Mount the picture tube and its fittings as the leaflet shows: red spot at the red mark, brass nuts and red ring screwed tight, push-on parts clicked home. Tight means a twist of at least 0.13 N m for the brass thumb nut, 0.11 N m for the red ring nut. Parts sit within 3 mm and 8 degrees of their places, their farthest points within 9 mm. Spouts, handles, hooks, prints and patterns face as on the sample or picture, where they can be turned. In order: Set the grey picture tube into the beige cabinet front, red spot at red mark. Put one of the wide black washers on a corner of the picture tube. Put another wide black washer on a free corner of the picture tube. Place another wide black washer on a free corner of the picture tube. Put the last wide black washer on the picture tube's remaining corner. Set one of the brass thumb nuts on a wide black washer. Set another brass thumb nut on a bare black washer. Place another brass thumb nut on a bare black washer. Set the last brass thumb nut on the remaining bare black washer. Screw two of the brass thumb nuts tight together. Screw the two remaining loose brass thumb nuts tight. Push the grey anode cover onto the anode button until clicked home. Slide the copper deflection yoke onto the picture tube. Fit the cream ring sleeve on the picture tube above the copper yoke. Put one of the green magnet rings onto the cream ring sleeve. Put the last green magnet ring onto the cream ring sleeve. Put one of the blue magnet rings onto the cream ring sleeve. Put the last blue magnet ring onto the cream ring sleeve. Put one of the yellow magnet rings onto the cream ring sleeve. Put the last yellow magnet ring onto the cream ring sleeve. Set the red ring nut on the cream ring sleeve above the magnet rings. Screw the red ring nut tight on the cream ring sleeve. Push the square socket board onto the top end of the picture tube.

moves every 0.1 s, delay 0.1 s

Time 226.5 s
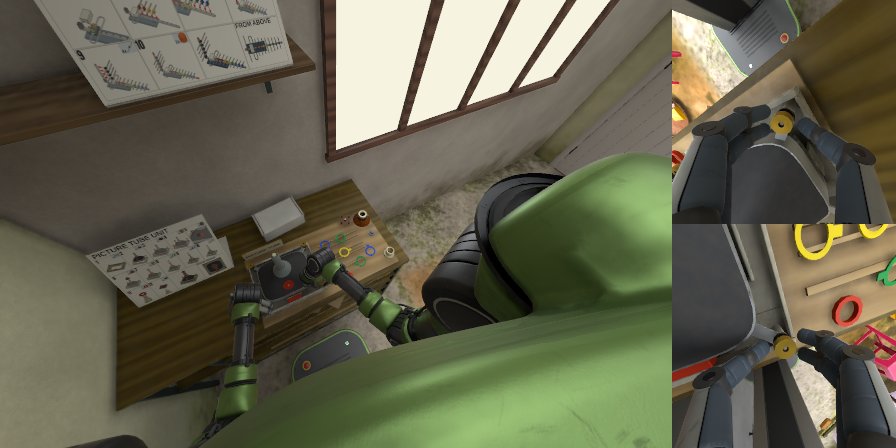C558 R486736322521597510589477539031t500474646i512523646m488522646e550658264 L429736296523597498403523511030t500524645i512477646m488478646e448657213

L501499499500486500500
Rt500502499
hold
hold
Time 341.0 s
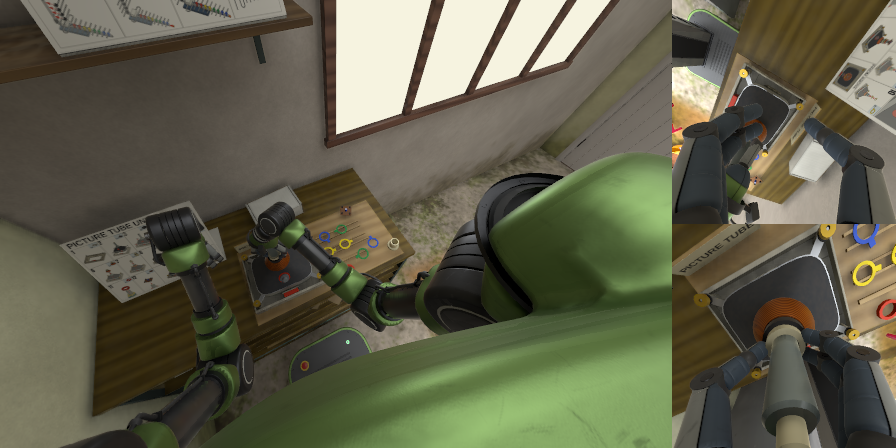C558 R447683332503600503600497508034t500475645i512526646m488525646e528655281 L409653318500600500422500563046t500531645i512469647m488469646e440654245

Rt500502500i500497500m500498500
Rt500499500i500501500m500501500
Rt500498500i500503500m500503500
Rt500497500i500504500m500503500
Rt500494500i500506500m500507500
Rt500491500m500507500
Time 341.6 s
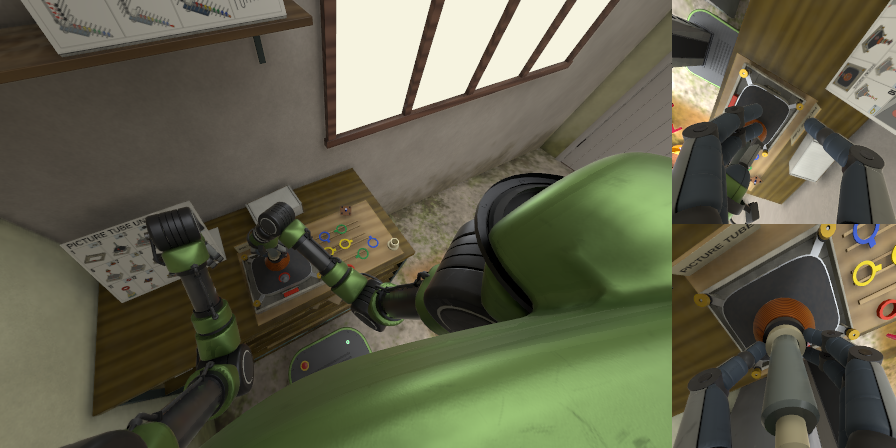C558 R447683332503600503600497507041t500471645i512530646m488528647e528655281 L409653319500600500422500563046t500531645i512469647m488469646e440654245

Rt500493500
Ri500502500
hold
hold
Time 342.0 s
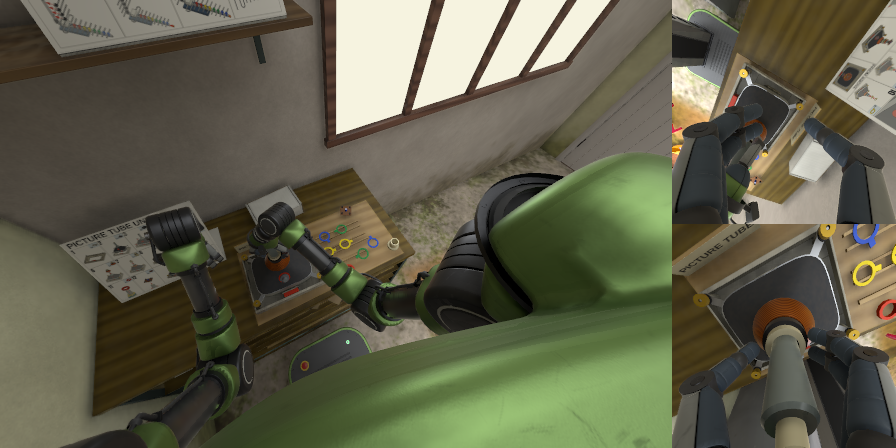C558 R447683332503600503600497508054t500464645i512534646m488535646e528655281 L409653319500600500422500563046t500531645i512469647m488469646e440654245

hold
R500490499
R500480500
R504467504500502500500
R510463510500504500500
R522473523500508500500
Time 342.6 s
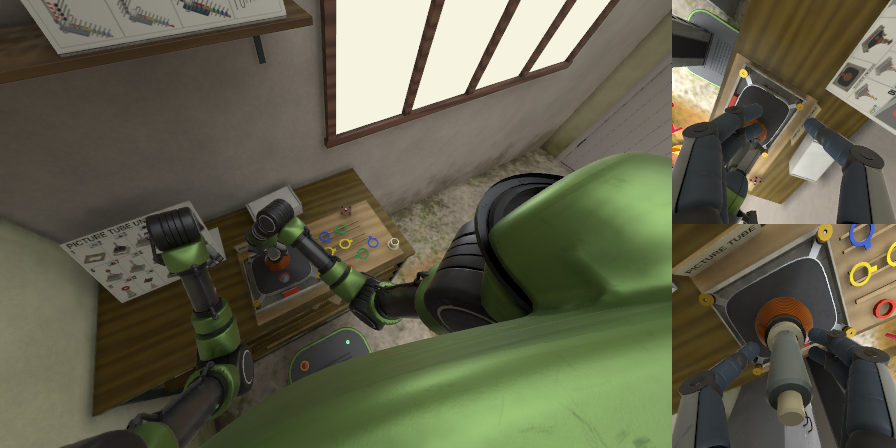C558 R448677332503600503600497507054t500464645i512534646m488535646e526654283 L409653319500600500422500563046t500531645i512469647m488469646e440654245

R534490536500512500500
R545506545499516500500
R550514548499517500500
R553517547500518500500
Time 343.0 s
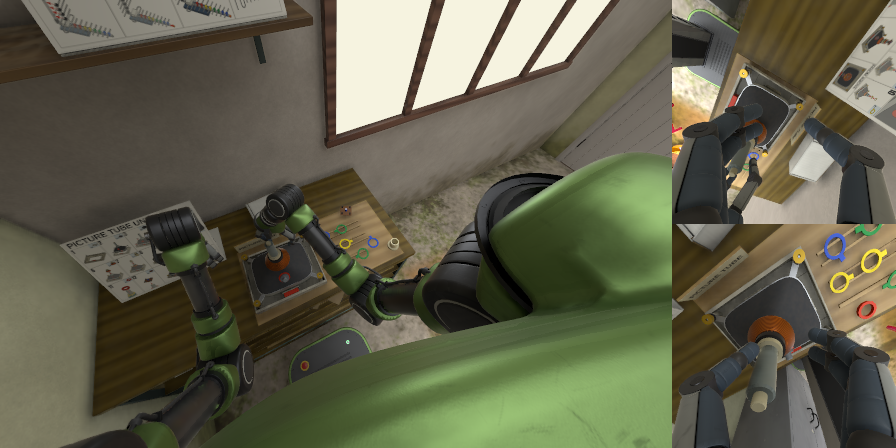C558 R458674344503600501600497493054t500464645i512534646m488535646e530654286 L409653319500600500422500563046t500531645i512469647m488469646e440654245

R554518546501518500500
R556518543501518500500
R558519540500518500500
R560519536500518500500
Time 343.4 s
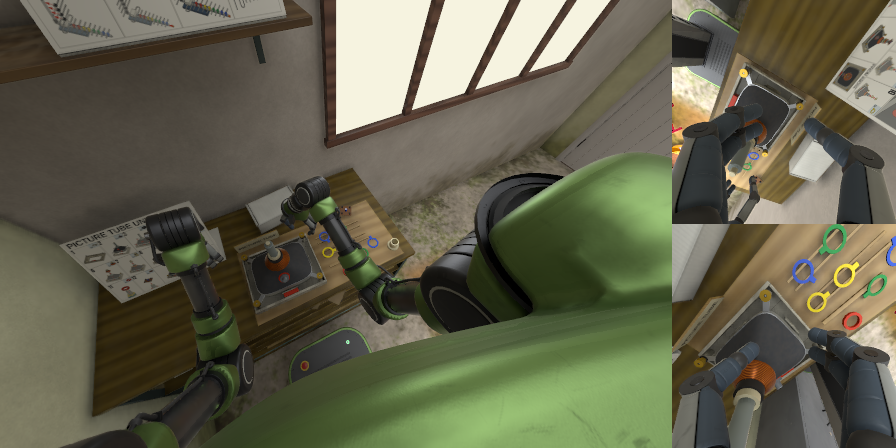C558 R473679357503600501597498476054t500464645i512534646m488535646e534655285 L409653318500600500422500563046t500531645i512469647m488469646e440654245

R562519533500518500500
R565519527501518500500
R566519523501518500500
R568520516501518500500
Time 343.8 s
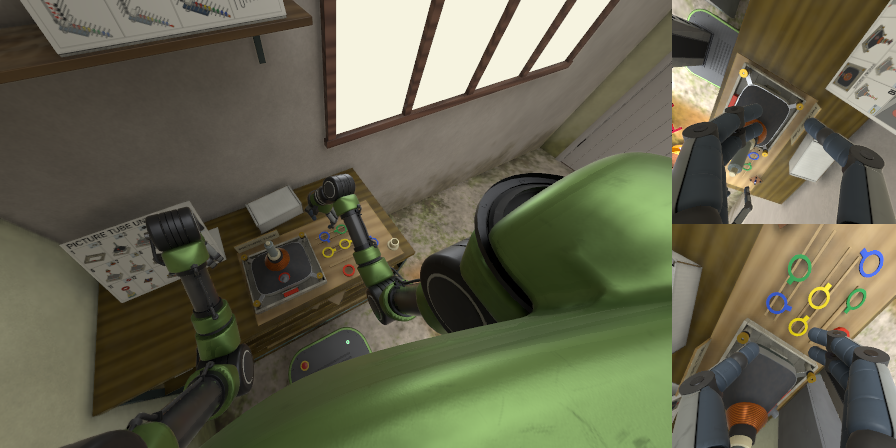C558 R493685368502600500590498457054t500464645i512534646m488535646e539656284 L409653318500600500422500563046t500531645i512469647m488469646e440654245

R569520511501518500500
R569520505501518500500
R570519500500518500500
R570519495500518500500
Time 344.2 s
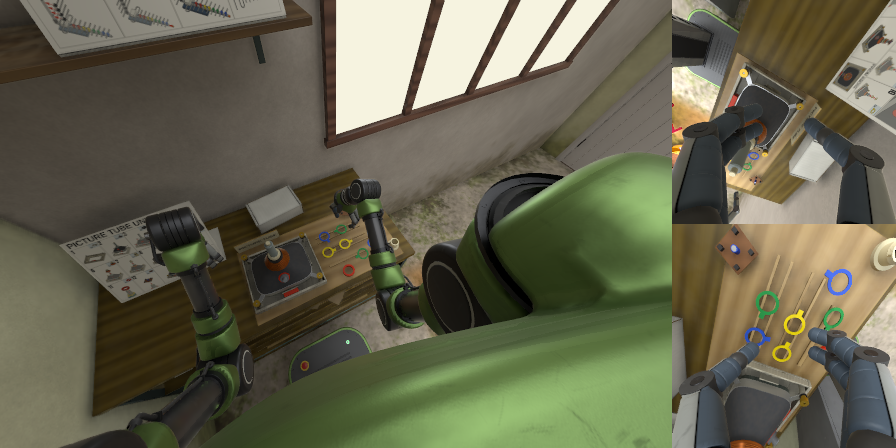C558 R517692372501600500578499438054t500464645i512534646m488535646e545657278 L409653318500600500422500563046t500531645i512469647m488469646e440654245

R570518491500519500500
R569518487500519500500
R569517485501519499500
R568517482501519499500
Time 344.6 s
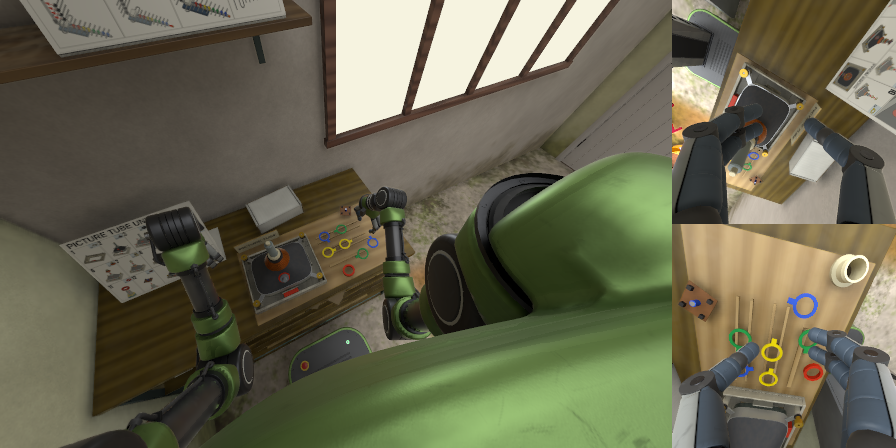C558 R540699370500600499564500423054t500464645i512534646m488535646e547658270 L409653319500600500422500563046t500531645i512469647m488469646e440654245

R567518480501518499500
R560522480500516500500
R550527482500514500500
R534527487500510500500
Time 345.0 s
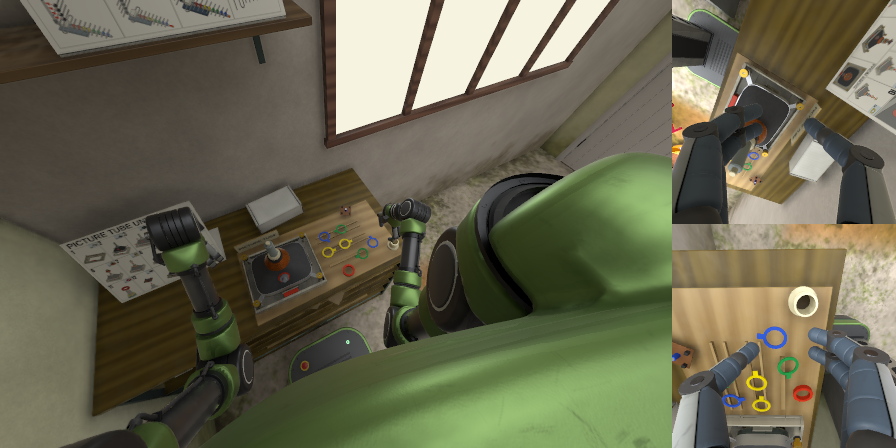C558 R558704365500600500549500413054t500464645i512534646m488535646e546658266 L409653319500600500422500563046t500531645i512469647m488469646e440654245

R518523492
R507516496500502499500
hold
hold
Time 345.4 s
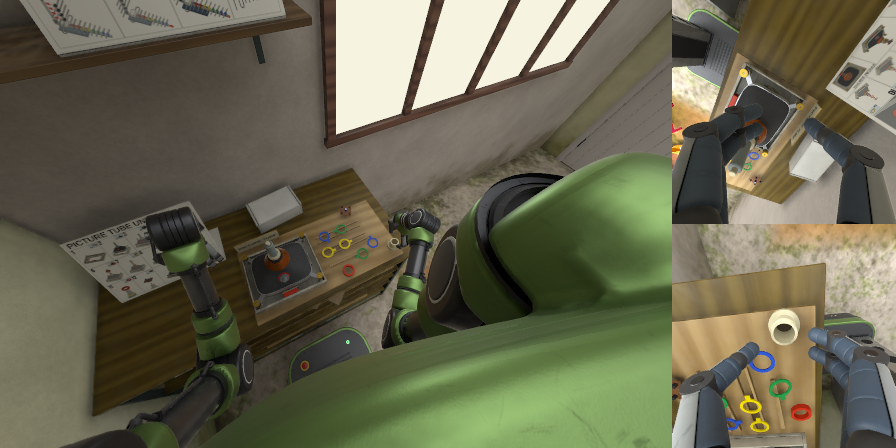C558 R567712362500600500542500409054t500464645i512534646m488535646e545658264 L409653319500600500422500563046t500531645i512469647m488469646e440654245

R500501499
hold
hold
hold
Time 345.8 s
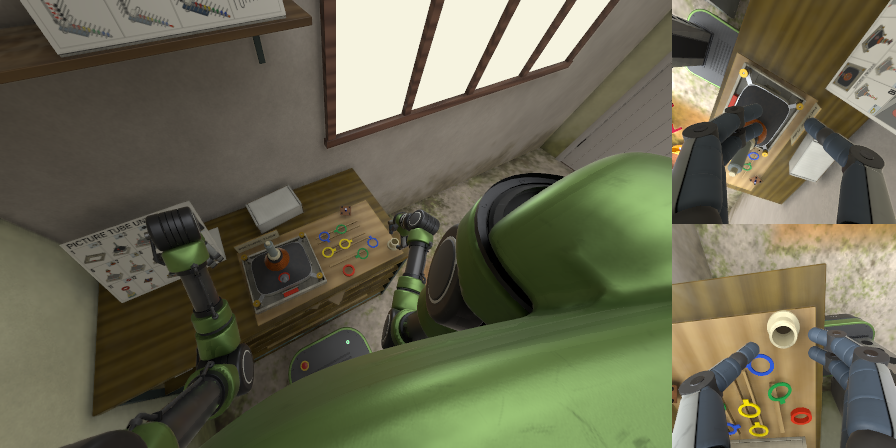C558 R567713362500600500542500409054t500464645i512534646m488535646e545658264 L409653319500600500422500563046t500531645i512469647m488469646e440654245

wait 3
R499499500
hold
hold
R500499499
hold
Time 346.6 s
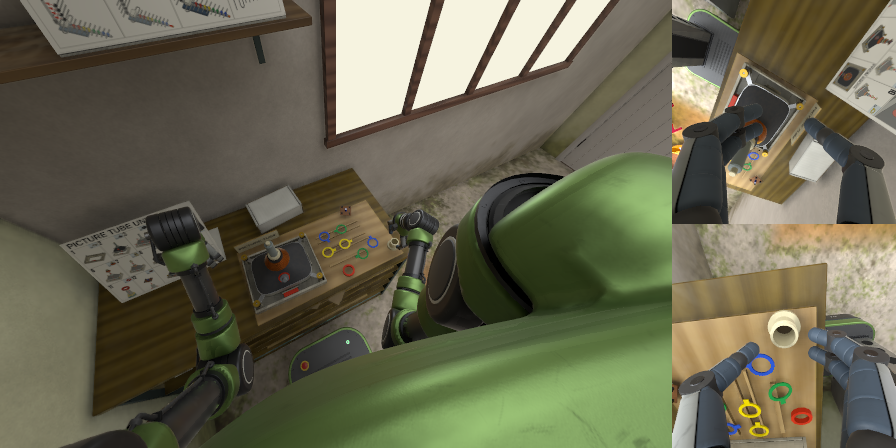C558 R567713362500600500542500409054t500464645i512534646m488535646e545658264 L409653319500600500422500563046t500531645i512469647m488469646e440654245

hold
R500506499t500504500i500496500m500496500
R501513500
R501521500t500501500i500499500m500499500
R501524500t500507499i500495499m500495499
R500522499t500502500i500499500m500499500
